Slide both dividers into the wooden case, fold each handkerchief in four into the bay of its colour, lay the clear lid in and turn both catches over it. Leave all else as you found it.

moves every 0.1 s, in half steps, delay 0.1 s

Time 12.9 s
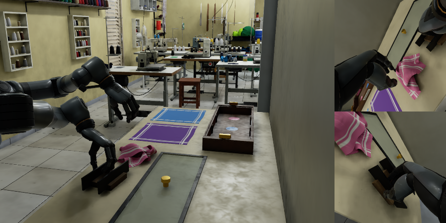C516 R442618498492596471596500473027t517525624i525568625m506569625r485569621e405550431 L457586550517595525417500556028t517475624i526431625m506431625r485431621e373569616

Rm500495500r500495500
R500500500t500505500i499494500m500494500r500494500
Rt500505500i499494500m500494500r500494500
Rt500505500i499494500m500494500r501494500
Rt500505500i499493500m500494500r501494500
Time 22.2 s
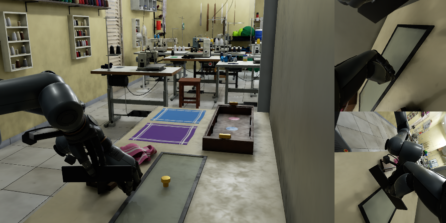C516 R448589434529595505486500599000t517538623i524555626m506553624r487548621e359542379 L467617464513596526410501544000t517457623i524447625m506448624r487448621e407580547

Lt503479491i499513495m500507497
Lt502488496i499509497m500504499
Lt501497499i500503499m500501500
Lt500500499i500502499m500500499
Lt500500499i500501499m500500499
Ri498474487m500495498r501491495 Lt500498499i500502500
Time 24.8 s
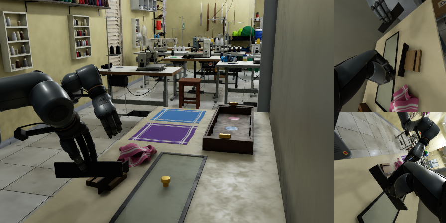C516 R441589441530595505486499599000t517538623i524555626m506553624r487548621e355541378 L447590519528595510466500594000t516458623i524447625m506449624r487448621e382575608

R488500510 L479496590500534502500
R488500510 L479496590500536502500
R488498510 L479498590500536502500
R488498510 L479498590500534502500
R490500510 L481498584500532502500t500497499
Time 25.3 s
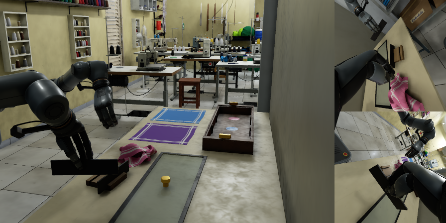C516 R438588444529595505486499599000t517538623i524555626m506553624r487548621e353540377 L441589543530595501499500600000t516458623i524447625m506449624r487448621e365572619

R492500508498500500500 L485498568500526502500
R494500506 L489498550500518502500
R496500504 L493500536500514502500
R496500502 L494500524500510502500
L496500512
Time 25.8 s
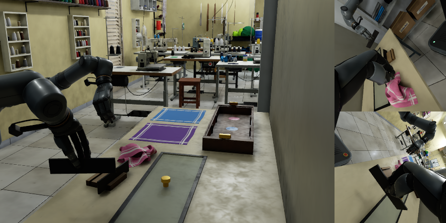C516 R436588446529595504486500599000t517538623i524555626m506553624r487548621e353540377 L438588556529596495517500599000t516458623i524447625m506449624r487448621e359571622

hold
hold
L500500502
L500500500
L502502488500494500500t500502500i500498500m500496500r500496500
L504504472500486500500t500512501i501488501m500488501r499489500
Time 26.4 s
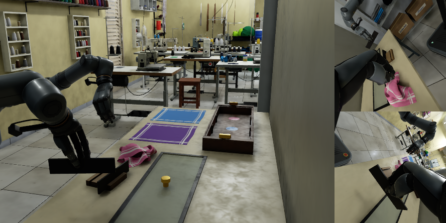C516 R436588446529595504486500599000t517538623i524555626m506553624r487548621e353540377 L438589555529596496515500599000t516458623i524446625m506448624r487448621e359571622

L505504452500478500500t500518501i501485501m500483502r499484500
Rt504534483i498474486m500496498 L507504436500470498500i501487499m500487500r499490499
L509506426500466498500i501493499r499492500
L509508422500464500500i500498499
L511508422500464500500t501501500
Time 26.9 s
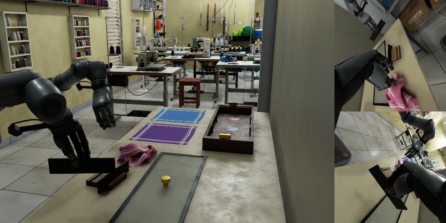C516 R436588446529595504486500599000t517537623i524555625m506553624r487548621e353540377 L440591537528596505484499599028t516475624i526431625m506431624r485431621e366571619

L511508422500464498500
L509506422500464498500
L507506424500466498500
L509508424500464498500
L509508422500464498500
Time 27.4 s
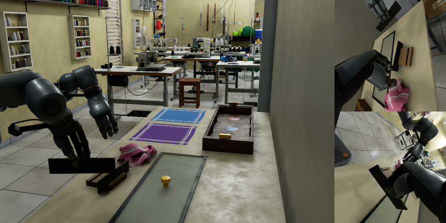C516 R436588446529595504486500599000t517537623i524555625m506553624r487548621e353540377 L443593518525596514455499589028t517476624i526431625m506431624r485431621e382574608

L509506424500464498500
L509508424500464498500
L511508424500464496500
L511510424500464496500
L517520426500466498500
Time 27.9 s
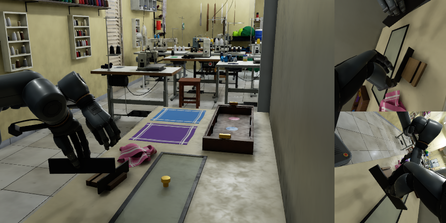C516 R436588446529596504486500599000t517537623i524555625m506553624r487548621e353540377 L446595495520595523425500566028t517476624i526431625m506431624r485431621e399576587

L523530432500468498500
L525540458500480500500e519506450
R500498502 L526546484e504510484
L516530500
L504510504498500498500
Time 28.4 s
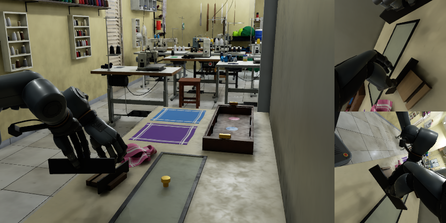C516 R437588446529596504486500599000t517537623i524555625m506553624r487548621e353540377 L452604488516595525417499556028t517476624i526431625m506431624r485431621e404578575

L500500502
hold
L500502500
R500500500 L500520498500502500500
L500538498
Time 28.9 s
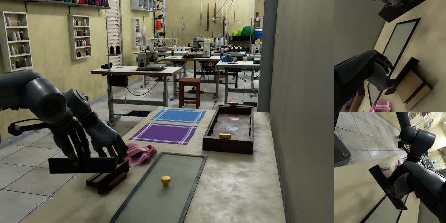C516 R436588446529595504486500599000t517537623i524555625m506553624r487548621e353540377 L452606488517595524417500556028t517476624i526431625m506431624r485431621e403580576

L500544498500502500500
L500540498
L500536500
L498530500
L498518500
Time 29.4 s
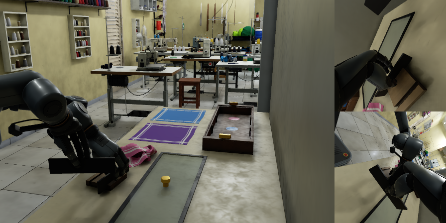C516 R436588446529596504486500599000t517537623i524555625m506553624r487548621e353540377 L452617487517595524418500557028t517476624i526431625m506431624r485431621e402584576

L500506500
Lt500496500i500502500m500503500r500503500
Lt500494500i500505500m500505500r500505500
Lr500505500
R500500500 Lt501493500i500505500m500505500r500505500
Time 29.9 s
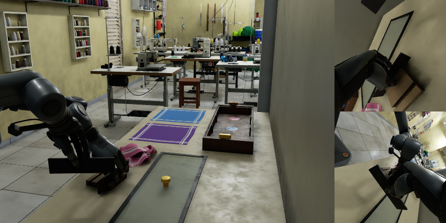C516 R436588446529595504486500599000t517537623i524555625m506553624r487548621e353540377 L452617487517595524418501557021t516472624i525434625m506435625r486435621e402585576

Lt501494500i499505500m500505500r500505500
L500506504500500502500t501494500i500501500m500505500r500506500
Lt501494499m500505500r501506500
Lt500494499m500505500r501506500
Lt500494500m500505500r501506500
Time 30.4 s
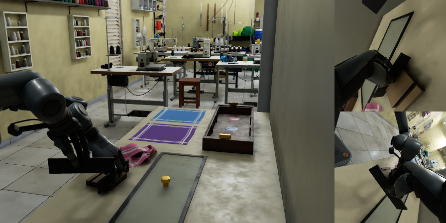C516 R436588446529595504486500599000t517537623i524555625m506553624r487548621e353540377 L452617487517596524418501557009t517464623i525434625m506443625r487444621e402585576

Lm500505500r500505500
Lt501496498i500505499m500502499r500500499
Lt502482492i499513496m500505497
Lt504470485i498520493m500509495r500499500
Lt505467482i498522491m500511494r500505498
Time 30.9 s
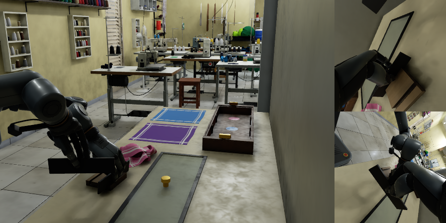C516 R436588446529595504486500599000t517537623i524555625m506553624r487548621e353540377 L452617487517596524418501557004t516461623i525435625m506445625r487445621e402585576

Lt505468483
Li498523491m500512494r501507497
hold
hold
hold
hold
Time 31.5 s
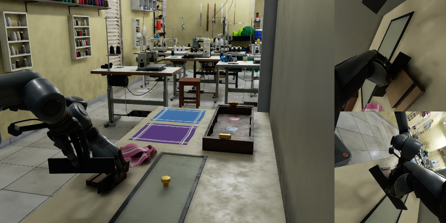C516 R436588446529595504486500599000t517537623i524555625m506553624r487548621e353540377 L452617487517596524418501557003t516460622i525435625m506445625r487446621e401585577

L498482502
L498460502
L496444502
Rt503533484 L490436502t504475488i498519493m500510495r500505498e508468502
L480424510502504500500e506462510
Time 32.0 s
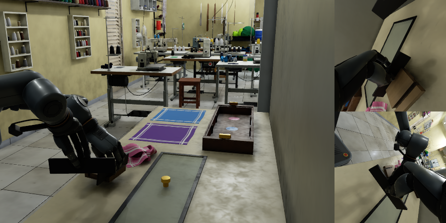C516 R436588446529596504486500599000t517537623i524554625m506552624r487548621e353540377 L450604488517596524418500557003t516460622i525435625m506445625r487446621e403580576

L472416522502510500500t505472486i498521492e498464526
L475436546500522502500t505469484i498523491m500512494r500506497
L481462568500532502500
L485482580500536502500
L487490582500536502500
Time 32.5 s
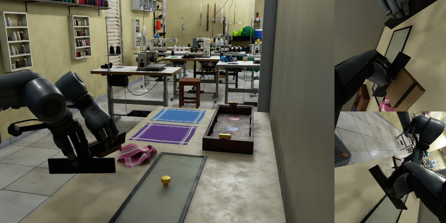C516 R436588446529596504486500599000t517537623i524554625m506552624r487548621e353540377 L445592504523596519435500576003t517460622i525435625m506445625r487446621e396575592

R500500500 L489494580500536502500
R500500498 L489496576500536502500
L491496578500536502500
L491494578500536502500
L491494578500536502500
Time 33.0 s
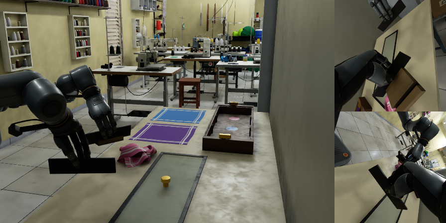C516 R437588446529595504486500599000t517537623i524554625m506552624r487548621e353540377 L442591524527596510466500594003t517460622i525435625m506445625r487446621e378573612

L491494578500536502500
L491494580500536502500
L491496580502536502500
R500500500500502500500 L489496580502536502500
L491494578500534502500
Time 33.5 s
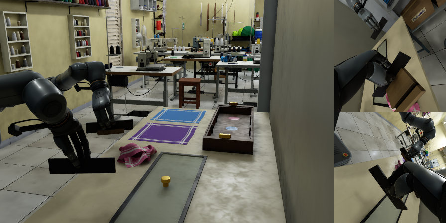C516 R437588446529596504487500599000t517537623i524554625m506552624r487548621e353540377 L439590543529596502496499600003t517460622i525435625m506445625r487446621e363569621

L493494566500530500500
L493498554500524500500
L495498538502518502500
L498498522502510502500
L500500510
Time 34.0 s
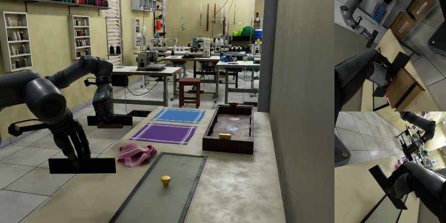C516 R437588446529596504487500599000t517537623i524554625m506552624r487548621e353540377 L438589556529596495517500599003t517460622i525435625m506445625r487446621e359570622

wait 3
L498498500
hold
L500498500500502500500 B500500504
B500500513
B500500524
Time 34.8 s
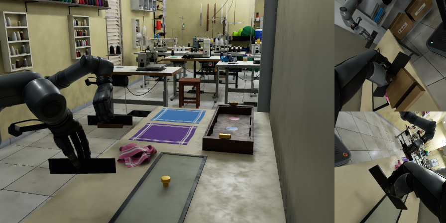C516 R437588446529595504486500599000t517537623i524554625m506552624r487548621e354540378 L437589557528596496517499598003t517460622i525435625m506445625r487446621e358570623

R500500504500498500500 L498500504 B500500535
Lt505470485 B500500542
B500500550
B500500557
L498498502 B500500563
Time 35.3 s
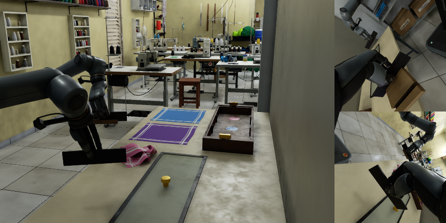C516 R443589466528596509471500596000t517537623i524554625m506552624r487548621e374540387 L427589576529596500502499600003t517460622i525436625m506445625r487446621e336570628

R500498502t504534484m500497499 L498498502500498500500 B500500568
B499500573
B499500578
L497498501 B500500580
R497500501 B500500581
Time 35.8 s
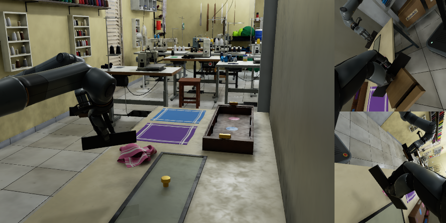C516 R447588507524596517443500582000t517537624i524554625m506553625r487548621e403540408 L398589606527596509471499596003t517460622i525436625m506445625r487446621e299570630

B499500580
B499500580
B500500578
B500500575
B500500570
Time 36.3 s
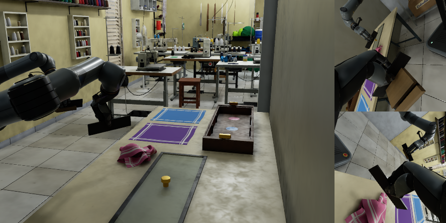C516 R439589546518596523422500562000t517537624i524554625m506553625r487548621e426540439 L363589627523596516444500583003t517460622i525436625m506445625r487446621e261570620

B499500565
R500498497 L500498497 B499500558
B500500551
B500500543
B500500534
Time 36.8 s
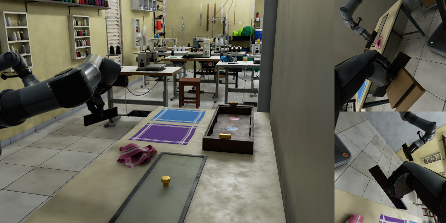C516 R427588570513596526411500545000t517537624i524554625m506553625r487548621e436540464 L336589634520596521429500570003t517460622i525436625m506445625r487446621e236570606

L502498499 B500500525
R501500497 B500500516
R502500496 L503498498
B502500500
B508500499
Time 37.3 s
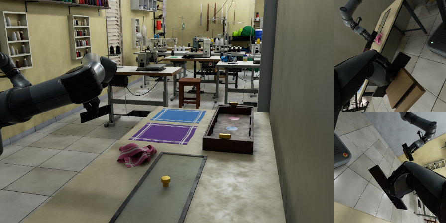C516 R422588578512596527408500539000t517537624i524554625m506553625r487548621e438540471 L328589636518596522424500565003t517460622i525436625m506445625r487446621e231570602

B516500499
L500502504500502500500 B523500499
B529500498
B534500497
Lt506471485i498524490m500512493 B540500497
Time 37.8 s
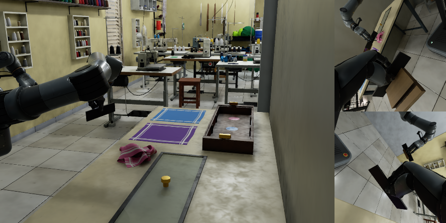C516 R428589588512595527408500539000t517537624i524554625m506553625r487548621e445540482 L333589645519596522425500566003t517460622i525436625m506445625r487446621e238570613

B546500497
B551500498
B556500498
B560500498
B563500498
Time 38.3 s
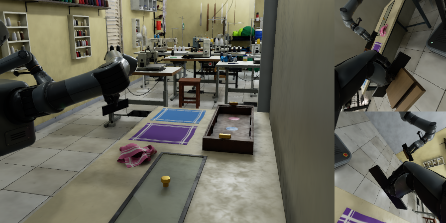C516 R443588610512595527408500539000t517537624i524554625m506553625r487548621e460540506 L349589669519596522425500566003t517460623i525436625m506445624r487446621e254570638

B567500499
B568500499
B570500499
B571500499
B573500499
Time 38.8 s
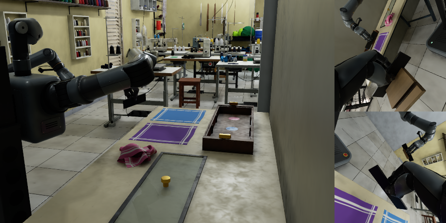C516 R463589642512596527408500540000t517537624i524554625m506553625r487548621e480540538 L369589700519596522425500566003t517460623i525436625m506445624r487446621e274570670

B572500499
B571500499
B570500499
B568500499
B565500499
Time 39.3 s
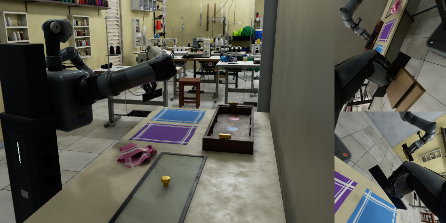C516 R484589675512596527408500540000t517537624i524554625m506553625r487548621e501540570 L390589733519596522425500567003t517460623i525436625m506445624r487446621e295570703

B561500499
Lt505471486m500512494 B558500499
Rt505534483 B553500499
B549500499
B544500500
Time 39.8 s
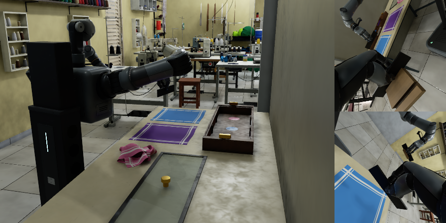C516 R502589701512596527408500540000t517537624i524554625m506553625r487548621e517540596 L408589760519596522426500567003t517460623i525436625m506445624r487446621e312570730

B538500500
B532500500
B526500500
B519500500
B512500500
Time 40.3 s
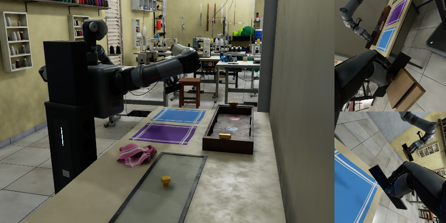C516 R512589717512596527408500540000t517537624i524554625m506553625r487548621e526540610 L418589776519596521426500567003t517460623i525436625m506445624r487446621e321570744

B506500500
B502500498
B500500493
B499500485
B500500475
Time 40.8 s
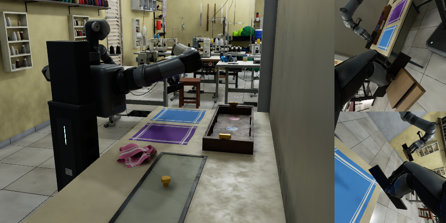C516 R514588716513596527409500542000t517537624i524554625m506553625r487548621e526540608 L422589777520596521427500569003t517460623i525436625m506445624r487446621e324570747

L503498498 B500500467
R503500498 B500500459
R502500496500502500500 B500500453
R500498497 B500500447
L502498499 B500500442
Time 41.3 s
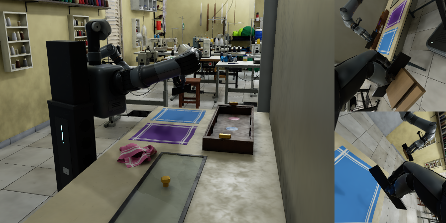C516 R524589699516596524417500555000t517537624i524554625m506553625r487548621e519540588 L441589773522596518438500578003t517460623i525436625m506445624r487446621e343570758

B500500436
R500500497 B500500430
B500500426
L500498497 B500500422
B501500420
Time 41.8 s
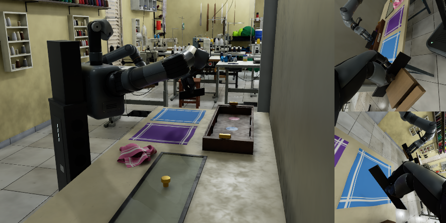C516 R535589666522596520434500575000t517537624i524554625m506553625r487548621e501540559 L474589759526596512460500592003t517460623i525436625m506445624r487446621e376570770

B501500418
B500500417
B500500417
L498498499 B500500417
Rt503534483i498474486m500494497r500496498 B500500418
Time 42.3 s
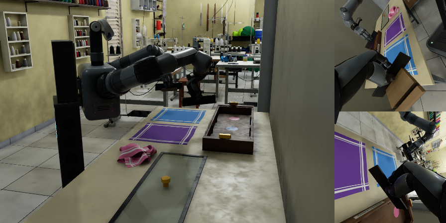C516 R536588624527596512460500592000t516544621i524551624m506552624r488543618e471540533 L507589731528596503490500599003t517460623i525436625m506445624r487446621e417570772

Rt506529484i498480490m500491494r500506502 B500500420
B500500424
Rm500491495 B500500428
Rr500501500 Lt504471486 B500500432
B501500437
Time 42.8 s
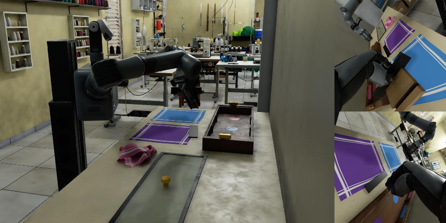C516 R525589586529596504488500599000t515546621i524551624m506552624r487547619e438540518 L528589697528596495519500598003t517460623i525436625m506445624r487446621e454570762

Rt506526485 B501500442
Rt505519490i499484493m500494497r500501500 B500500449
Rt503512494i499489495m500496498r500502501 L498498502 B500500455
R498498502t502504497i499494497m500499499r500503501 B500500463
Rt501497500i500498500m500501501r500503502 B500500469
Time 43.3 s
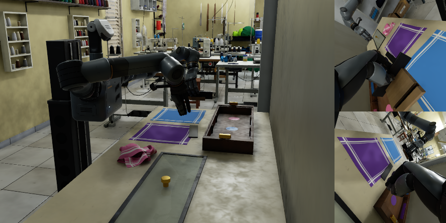C516 R512588563530596498508500600000t515545621i524551624m506552624r487548619e414540514 L537589671527596490538499592003t516461623i525436625m506445624r487446621e476570751

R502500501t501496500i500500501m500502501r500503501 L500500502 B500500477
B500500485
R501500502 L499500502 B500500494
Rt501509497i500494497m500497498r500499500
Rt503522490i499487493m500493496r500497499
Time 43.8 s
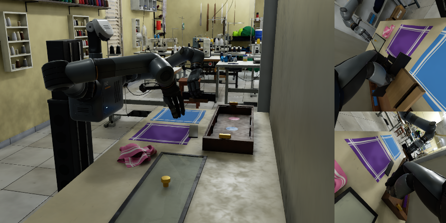C516 R507589556529596496514500599000t516540621i524552625m506554625r487551621e408540513 L539589662526596488544499590003t516461623i525436625m506445624r487446621e481570747

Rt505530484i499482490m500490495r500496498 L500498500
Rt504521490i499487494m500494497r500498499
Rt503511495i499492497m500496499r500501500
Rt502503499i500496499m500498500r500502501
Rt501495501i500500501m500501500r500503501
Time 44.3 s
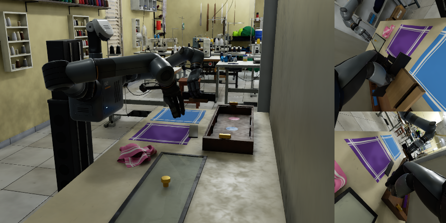C516 R507589557529596496514500599000t515545620i524551625m506553625r487549620e408540513 L539589663526596488544500590003t516461623i525436625m506445624r487446621e481570747

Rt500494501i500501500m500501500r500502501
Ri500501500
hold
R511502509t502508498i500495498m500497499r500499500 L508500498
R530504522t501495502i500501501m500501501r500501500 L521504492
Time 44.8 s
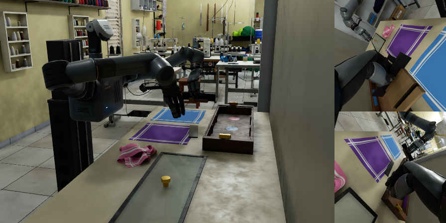C516 R508589557529595496514500599000t515541620i524552625m506553624r487551621e409541513 L539589663526596488544500590003t516461623i525436625m506445624r487446621e481570747

R554506540501498502500t501495502m500499501 L540510486
R575508555t500496502m500499500 L556512483501500502500
R584510565501498502500t500499501i500499500 L563512479
R585510567t500501501e600506527 L562512477
R584508565502498499500t501502500i500499499m500499500 L561512480498498501500
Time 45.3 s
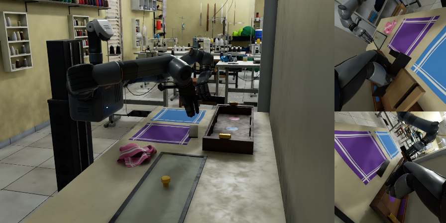C516 R530591574527596497512500599000t516537623i524553626m506552625r487552621e433543517 L555593657524596487544501590003t516461623i525436625m506445624r487446621e492575737

R584508565502498499500t501503500i500499499 L561512480
R587510566t501503500 L561512480500500500500
R587510566501498502500t501503501i500499500e589510561 L561512480
R584510565t501503501i500499500e585512568 L561510480500498500500
R584508565502498499500t501509497i499493497m500497498e582512578 L561510480
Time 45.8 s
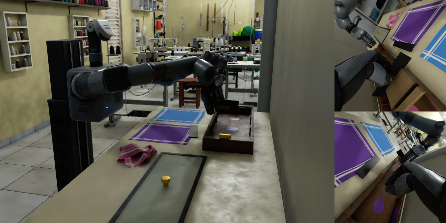C516 R554594591525597498510500599000t517540624i524552625m506551625r487552621e459547532 L572597652522597487543502590003t516461623i525436625m506445624r487446621e502576722

R576510559502498499500t502519492i499488495m500494497 L555510481500500500500
R562510546 L545510484
R549514531t502514494i499491496m500496498 L534514488
R537518520500500500500t501505498i500496498m500499499 L526518490
R528526508t501500499i500499499m500499500 L523524493i498524489r500505498
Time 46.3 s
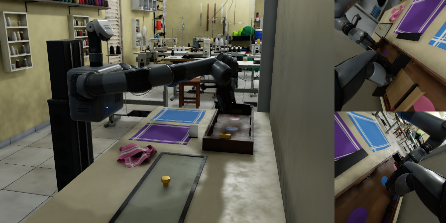C516 R567598601524597498509499600000t516542623i524551624m506550624r487552621e473551550 L582601648522597486543503590003t516461623i525436625m506445624r487446621e508575709

R521532502i500499500m500500501 L519532494
R511526497m500499500 L511524497
hold
hold
R502500499i500498499
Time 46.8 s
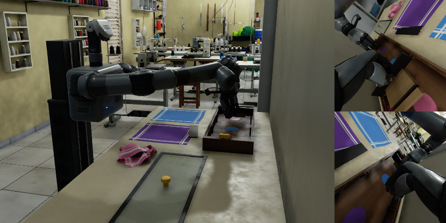C516 R570603601525597498509499600000t516540622i524552625m506550624r487552621e475554553 L585605648522597486543503590003t517461623i525437625m506445624r487446621e509576706

hold
R500500500
R499502498 L502500499
R501508498 L504498499501498502500
R503510495 L506498498
R505510494502500499500 L506500498501498502500
